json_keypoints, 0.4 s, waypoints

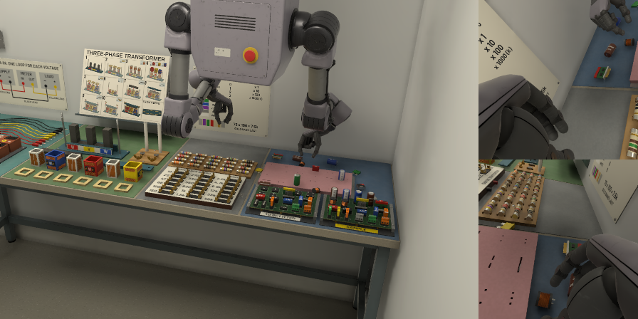R 432 -152 45, -38 1 -93, 21 97 -8, 21, tips 15 22 124, 23 72 125, 5 43 75, -11 40 66, -27 38 60. L 367 214 157, 0 0 -100, -82 57 0, 19, tips 15 -30 124, 22 -64 126, 5 -64 125, -11 -40 66, -27 -38 59. Base. Camera -1357 -481 844, 85 30 -42, 35 -94 3
{"right": {"points": [477.1, -153.0, 156.2, 427.5, -172.2, 46.7, 436.2, -132.2, 43.4], "thumb": [15.1, 21.7, 124.0], "index": [22.7, 72.1, 125.3], "middle": [5.0, 43.4, 74.6], "ring": [-11.3, 40.0, 66.2], "little": [-27.0, 37.6, 59.6]}, "left": {"points": [366.7, 213.6, 276.9, 351.3, 224.8, 156.8, 383.3, 202.4, 157.0], "thumb": [14.9, -29.8, 124.0], "index": [22.0, -64.0, 125.5], "middle": [5.0, -63.7, 125.1], "ring": [-11.3, -40.0, 65.9], "little": [-27.1, -37.7, 59.3]}, "base": [0.0, 0.0, 0.000]}

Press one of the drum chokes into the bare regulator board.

{"right": {"points": [478.1, -144.1, 144.9, 428.9, -165.0, 35.6, 437.7, -124.9, 31.7], "thumb": [15.1, 22.4, 124.1], "index": [22.6, 72.2, 125.2], "middle": [5.0, 42.8, 74.2], "ring": [-11.3, 39.9, 66.3], "little": [-27.1, 37.0, 59.3]}, "left": {"points": [366.4, 213.6, 276.7, 351.0, 224.6, 156.7, 382.8, 202.4, 156.8], "thumb": [14.8, -29.9, 124.0], "index": [21.9, -63.9, 125.5], "middle": [5.0, -63.4, 124.7], "ring": [-11.3, -40.1, 65.9], "little": [-27.3, -37.4, 59.1]}}
